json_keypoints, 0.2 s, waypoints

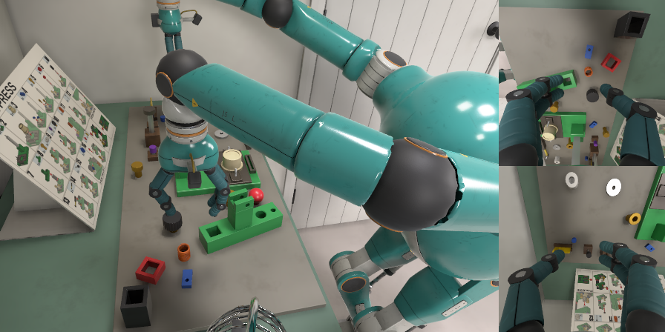R 614 -438 207, 0 1 -100, -15 99 1, 51, tips 0 -35 146, 12 34 147, -12 34 147. L 596 96 165, 0 0 -100, 100 1 0, 55, tips 0 36 146, 12 -35 147, -12 -35 147. Base. Camera 603 552 599, -17 -78 -61, -98 18 5
{"right": {"points": [614.6, -439.2, 327.3, 619.7, -473.7, 207.1, 609.0, -403.1, 207.6], "thumb": [0.0, -34.8, 145.7], "index": [11.5, 33.8, 146.6], "middle": [-11.5, 33.8, 146.6]}, "left": {"points": [596.0, 96.3, 285.0, 633.4, 96.3, 165.1, 558.9, 95.5, 164.9], "thumb": [0.0, 36.4, 145.6], "index": [11.5, -35.4, 146.7], "middle": [-11.5, -35.3, 146.8]}, "base": [0.0, 0.0, 0.000]}

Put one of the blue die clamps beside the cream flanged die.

{"right": {"points": [614.9, -439.1, 327.2, 619.9, -473.9, 207.0, 609.2, -403.0, 207.4], "thumb": [0.0, -35.1, 145.7], "index": [11.5, 34.0, 146.7], "middle": [-11.5, 34.0, 146.7]}, "left": {"points": [611.8, 131.9, 255.5, 649.2, 127.9, 135.5, 574.5, 134.8, 135.5], "thumb": [0.0, 37.4, 145.5], "index": [11.5, -35.0, 146.8], "middle": [-11.5, -35.2, 146.9]}}
